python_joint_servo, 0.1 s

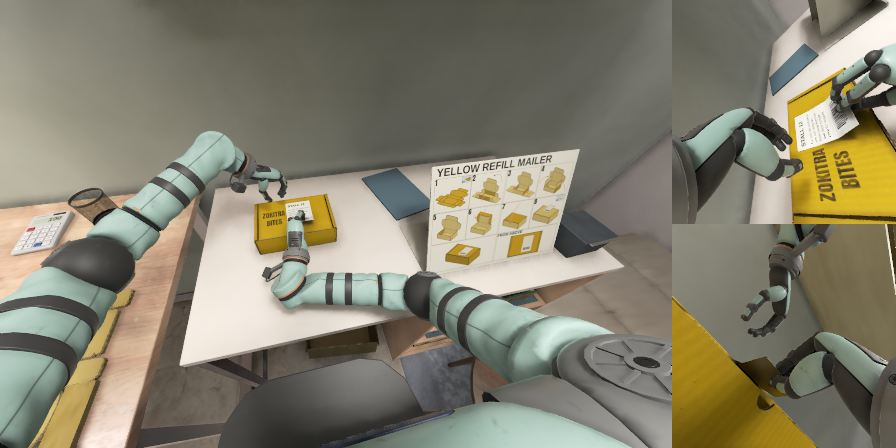R joints 44 10 -69 82 -23 -109 127, 536 -10 96, 84 -25 -47, 47 -7 88, 0, tips 14 31 104, 18 41 105, 4 43 104. L joints 69 26 -44 59 99 -77 -8, 610 49 131, 0 0 -100, -45 89 0, 23, tips 13 -22 104, 18 -57 105, 3 -57 105. Torso joints 309. Base. Head -12 46. Camera 105 -16 575, 63 -15 -76, -21 -98 1
right.servo_j([0.767, 0.178, -1.213, 1.423, -0.405, -1.901, 2.212])
right.gripper.move(0.000)
right.move_thumb(0.014, 0.031, 0.104)
right.move_index(0.018, 0.041, 0.105)
right.move_middle(0.004, 0.043, 0.104)
left.servo_j([1.200, 0.459, -0.766, 1.027, 1.728, -1.344, -0.133])
left.gripper.move(0.023)
left.move_thumb(0.013, -0.022, 0.104)
left.move_index(0.018, -0.057, 0.105)
left.move_middle(0.003, -0.057, 0.105)
torso.move(0.309)
base.move(0.000, 0.000, 0.000)
head.move(-0.210, 0.803)

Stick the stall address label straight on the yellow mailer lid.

right.servo_j([0.766, 0.172, -1.210, 1.419, -0.405, -1.905, 2.211])
right.move_thumb(0.014, 0.036, 0.103)
right.move_index(0.017, 0.037, 0.104)
left.servo_j([1.209, 0.439, -0.771, 1.008, 1.718, -1.335, -0.132])
head.move(-0.208, 0.802)
